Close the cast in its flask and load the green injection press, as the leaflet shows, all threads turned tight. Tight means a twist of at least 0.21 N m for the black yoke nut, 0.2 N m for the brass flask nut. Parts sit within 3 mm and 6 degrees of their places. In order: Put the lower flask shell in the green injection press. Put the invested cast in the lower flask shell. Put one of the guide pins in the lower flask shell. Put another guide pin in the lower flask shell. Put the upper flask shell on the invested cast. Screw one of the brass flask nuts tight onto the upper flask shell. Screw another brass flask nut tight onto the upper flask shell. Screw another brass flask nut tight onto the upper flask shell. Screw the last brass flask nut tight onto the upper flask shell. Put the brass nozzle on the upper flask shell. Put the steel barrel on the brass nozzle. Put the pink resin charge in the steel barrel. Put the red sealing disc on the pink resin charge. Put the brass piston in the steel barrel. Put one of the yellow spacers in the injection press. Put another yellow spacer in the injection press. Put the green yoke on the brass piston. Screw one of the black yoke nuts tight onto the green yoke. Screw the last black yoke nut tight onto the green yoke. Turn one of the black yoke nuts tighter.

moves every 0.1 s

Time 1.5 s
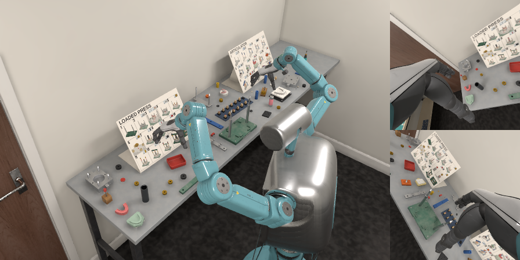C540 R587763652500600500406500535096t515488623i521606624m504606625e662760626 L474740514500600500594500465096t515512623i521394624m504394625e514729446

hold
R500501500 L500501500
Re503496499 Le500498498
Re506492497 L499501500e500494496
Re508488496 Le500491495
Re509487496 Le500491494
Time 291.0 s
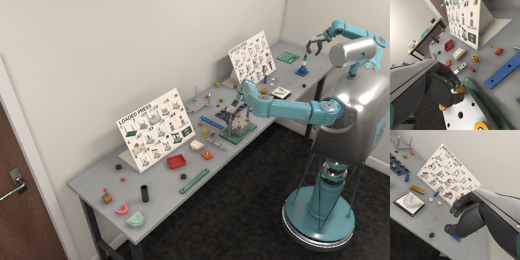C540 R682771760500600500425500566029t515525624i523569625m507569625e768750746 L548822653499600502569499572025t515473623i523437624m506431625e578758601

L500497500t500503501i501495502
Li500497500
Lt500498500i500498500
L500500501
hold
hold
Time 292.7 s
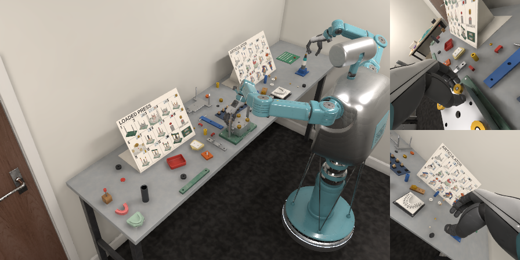C540 R682771760500600500425500566029t515525624i523569625m507569625e768750746 L548824653500600500569500572030t515476624i524431625m506431625e578759602

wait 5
L501500501500502500500t500496500i500503500m500503500
L501500501500504499500t500490500i500509500m500509500
L500500500500509499500t500496499i500501500m500501500
L500500499500515500500t501485495i499506498m500506497
L501500499500518500500t503474489i498512495m500512494
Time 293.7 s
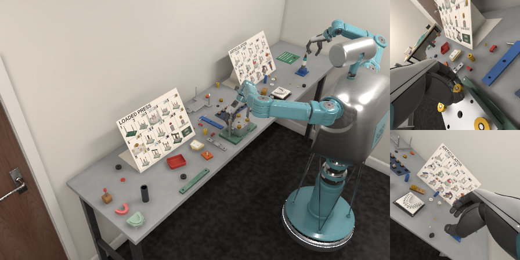C540 R682771760500600500425500566029t515525624i523569625m507569625e768750746 L548824654500600500578500563018t516468623i524435625m506435625e578759600

L501500499500518500500t504466483i497518493m499517492e498495485
L500499499500517500500t503468485
L500499499500517500500t502468485i497518494m499517493
L500499499500517500500t501468484m500516493
L500499499501517500500t500472486i498516494m501513494
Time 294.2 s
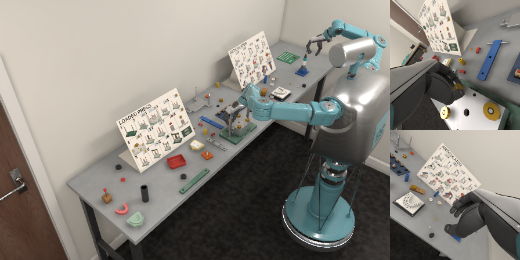C540 R682771760500600500425500566029t515525624i523569625m507569625e768750746 L548824653500600499594500535012t519464623i524437625m504439624e577757592

L499500499501518500500t499468484i497518493m501514493
L499499500500518500500t497469484
L499499500500518500500e501496485
L499499500500517500500t494469484i497519493
L500499500500513500500
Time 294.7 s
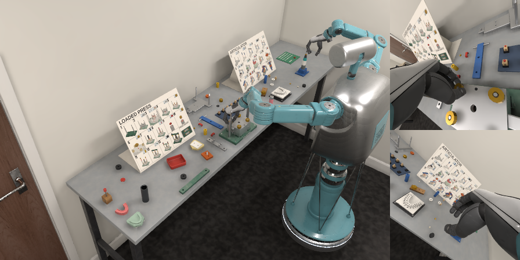C540 R682771760500600500425500566029t515525624i523569625m507569625e768750746 L548824653500600500600500504011t524464623i523436625m505440623e578756583

L500499500500509500500t492469484
L500500500500507500500
L500500500500506500500t490469484
L500500499500506500500
L500500499500507499500
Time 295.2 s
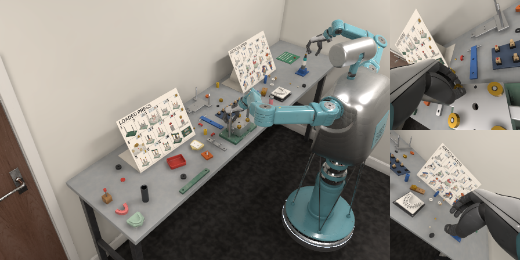C540 R682771760500600500425500566029t515525624i523569625m507569625e768750746 L548824653499600500600501491011t523464623i523437625m505440624e578756580

L500500498500511499500t489469484m500513494
L500500498500515500500t490469484i499514494m500515493
L499500497500517500500
L499500497500517500500t488471484i498512495
L498499497500513500500
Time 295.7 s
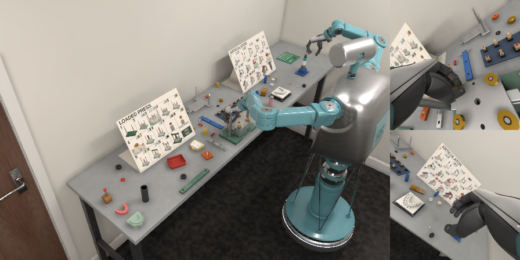C540 R682771760500600500425500566029t515525624i523569625m507569625e768750746 L548824653500600500594500467008t523462622i524441624m504438624e579757574

L498499498500509500500t486473485i497510496e502496492
L498499498500507500500
L498499497500506500500
L497500494499505500500t487476487m501518491
L496501495500506500500
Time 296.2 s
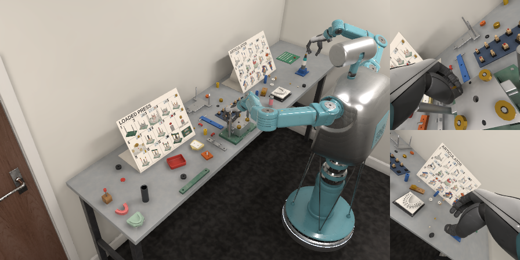C540 R682772760500600500425500566029t515525624i523569625m507569625e769750745 L549824654500600500589500454003t518459621i522448621m505435625e579756572

L496501495500510500500t489479488i499504498m500519491
L496501494499514500500
L495500494499516500500t501473487i499505499m499520492
L495500494500516500500
L495501494500510500500t502477488i500506498m500518492
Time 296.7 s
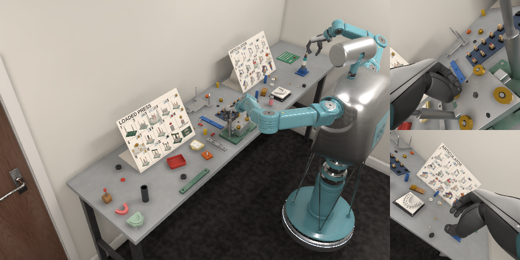C540 R682772760500600500425500566029t515525624i523569625m507569625e768750745 L549823654500600501574501433000t519453620i522447622m505439625e581756567

Lt500481490
L497502494t499486494i499510497m500514494
Lt498490496i498509497m500511495
Lt497493497i498508498m500510496
Lt497497499i499507498m500509497
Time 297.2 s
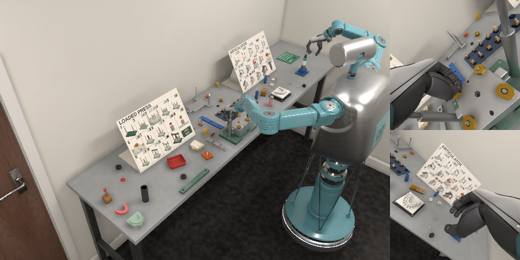C540 R682772760500600500425500566029t515525624i523569625m507569625e768750745 L548823654499600501572501430000t521451620i524442625m506441625e581757567

L500500499500500500500t496500501i499506499m500507498
hold
Lt496498499m500508497
Li499507498
Lt495497499m499508497
Lt495499499i499505498m499506497
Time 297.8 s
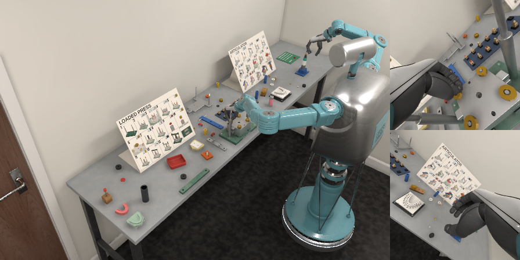C540 R682772760500600500425500566029t515525624i523569625m507569625e768750745 L549823656499600502571502430000t521453621i524443625m507442626e580757567

Lt494508502i499498500m499499499
Lt494519503i501491500m500491499
Lt494523504i501489500m500489500
Lt492525504i500491500m500490500
Lt491521502i499495500m500496500
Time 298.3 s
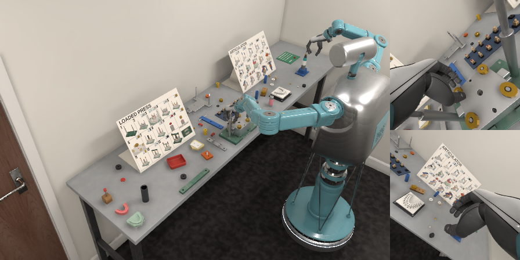C540 R682771760500600500425500566029t515525624i523569625m507569625e768750745 L548823654499600501572501430029t516475625i525432625m507431625e581756567

Lt495510500
Lt500500499
Lt502495500
hold
hold
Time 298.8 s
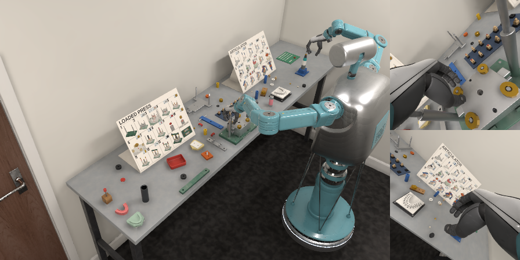C540 R682771760500600500425500566029t515525624i523569625m507569625e768750745 L548823654499600501572501430031t515476624i524431625m507431625e581757567

hold
hold
L500500497t500498500i500501500
L500500495499497499500t501493498i500503499m500503499
L500501496498479499500t500498500i500501500m500501500
L500501499499460499500t500501500
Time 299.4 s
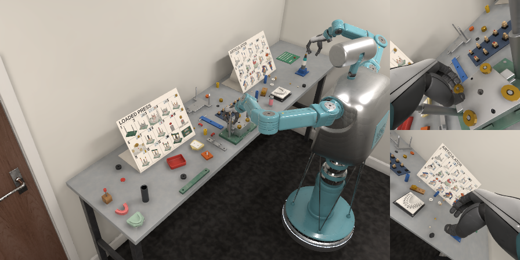C540 R682771760500600500425500566029t515525624i523569625m507569625e768750745 L548823652501600499584499446025t515472624i524432625m507432625e580757568

L500501502500449500500m500500501e492498535
L500500502500446501500
L499500501499445501500
L500501501499445501500e498502551
L500501501500445500500
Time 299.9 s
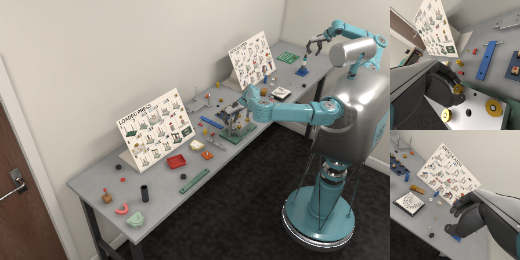C540 R682771760500600500425500566029t515525624i523569625m507569625e768750745 L548824653500600500592500539028t515475624i524432625m507432626e577757589

L500500501500448500500
L501501500499466500500
L501501500499486500500
L500500500
hold
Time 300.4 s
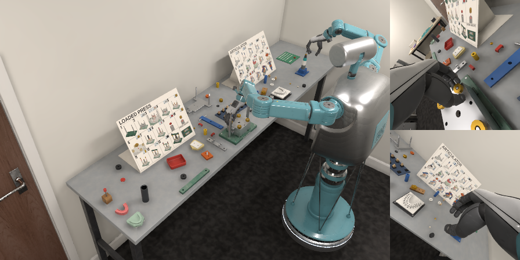C540 R682771760500600500425500566029t515525624i523569625m507569625e768750745 L548824653501600500569500573028t515475624i524432625m507432626e578760602

hold
L499500500500503501500t500495500i500505500m500506500
L499500500500506501500t500490500i500510500
L500500500500510500500t500495500i500505500m500506500
L501500500500515500500t500499500i499500500m500500499e498495489
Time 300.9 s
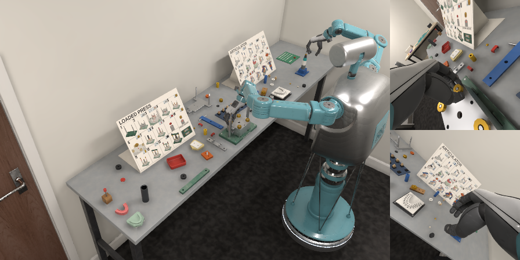C540 R682771760500600500425500566029t515525624i523569625m507569625e768750745 L548824653500600500576500565018t515470625i524437626m507436626e578760600

L501500500500518500500t501487495i498507497m499508496
L500500500500518500500t503473489i497515494m499514493
L500500500500517500500t504464482i497521492m499520491
L500499499500517500500m499518491
L500499500500518500500i497520492
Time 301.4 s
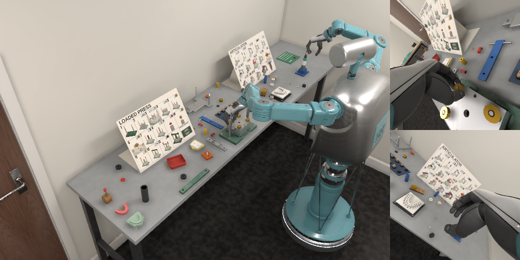C540 R682771760500600500425500566029t515525624i523569625m507569625e768750746 L548824653500600500593500537013t518466623i524438625m506440624e577758592

L500499500500518500500m499516492e500495484
L500499499500517500500t500467483
L500499498500517500500t498468484m501514493
L500499499500518500500t496470486i497519493m500513494
L500499499500517500500t494471487i497518493m500512495
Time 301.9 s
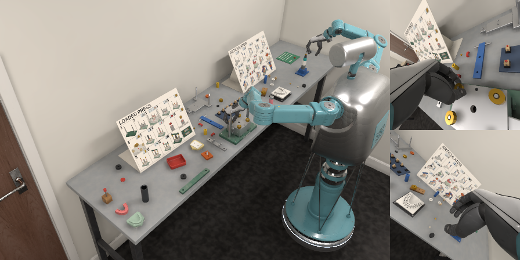C540 R682771760500600500425500566029t515525624i523569625m507569625e768750745 L548824652499600500600501506011t523466623i525437625m506442624e577757584

L500499499500513500500t492472487m500510495
L500499500500509500500t491474488i496517494m500508496
L500499500500507500500t489475489m500507496
L500500500500500500500t488476490i497517494
Lt487476490
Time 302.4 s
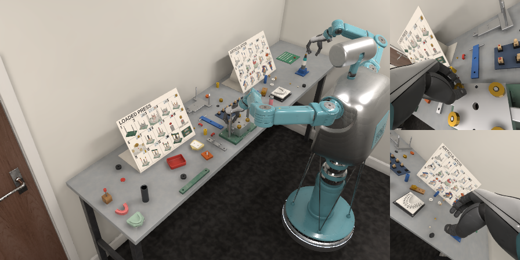C540 R682771760500600500425500566029t515525624i523569625m507569625e768750745 L548824652499600500600501497011t523466623i524437626m505442624e578757580

hold
Lt487476489m501507497
hold
Lt490476490i498516494
Lt494489496i499508497m500503498
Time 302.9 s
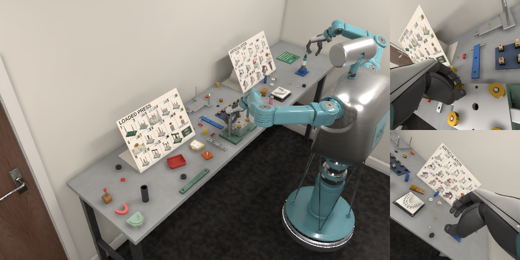C540 R682771760500600500425500566029t515525624i523569625m507569625e768750745 L548824652499600500600501498012t522466624i525437626m505442624e578757581

Lt500501500i499500500m499500500
Li499499500m500499500
Lt499501500i500498500m500498500
Lt499501500i500498500m500497500
Lt499503500i500497500m500496500
Lt496506500i500496500m501492500
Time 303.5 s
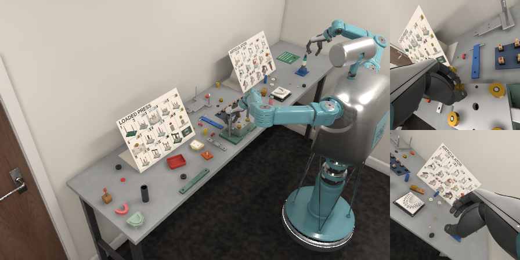C540 R682771760500600500425500566029t515525624i523569625m507569625e768750745 L548824652499600500600501497019t523470624i524433626m505438624e578757581

Lt494506501i500498500m501492501
Lt494504501m501495501
hold
L500495500t497500500
L500487500
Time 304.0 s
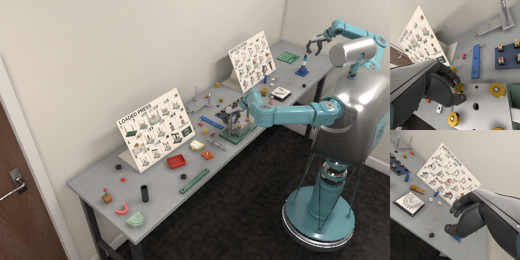C540 R682771760500600500425500566029t515525624i523569625m507569625e768750745 L548823652499600500600501497029t516475625i524431626m506431625e578757580

L505475501500497500500t499501500i500499500m500499500
L513465503500492500500
L526467506500489500500e500485513
L539479509500487499500e500486522
L546496511500486499500
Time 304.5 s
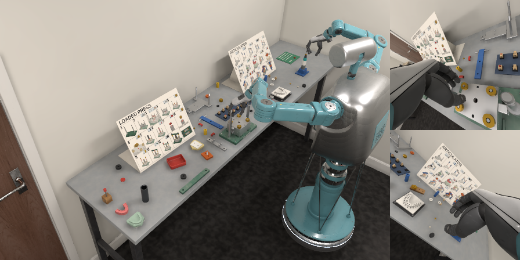C540 R682771760500600500425500566029t515525624i523569625m507569625e768750746 L558809654500600500599500512031t515476625i524430626m506430625e578751585

L546511511500486500500t500499500i500501500m500501500
L536525508499488499500
L520532505499491499500
L508530502500494499500
L503522501
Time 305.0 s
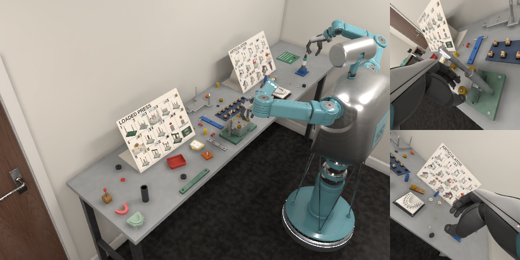C540 R682771760500600500425500566029t515525624i523569625m507569625e768750746 L573821658500600500595500531029t515475625i524431626m506431625e578757598

L501512500e500503502
hold
hold
Lt500499500i500502500
L499500501500501500500t500493500i500507500m500506500
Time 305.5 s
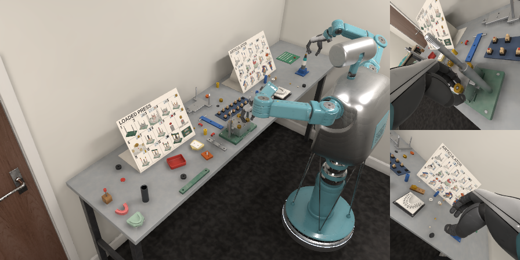C540 R682771760500600500425500566029t515525624i523569625m507569625e768750746 L574824658501600500595500531028t515475625i524432626m506431625e578757598

L499500502500504501500t500494500i500506500m500511500
L499500501500509501500t500494500i500506500m500505500
L500500500500515500500t500495500i500506500m500499500
L501500499500517500500t500493498i499504499m500505498
L501500499500517500500t502480493i498510496m500513495
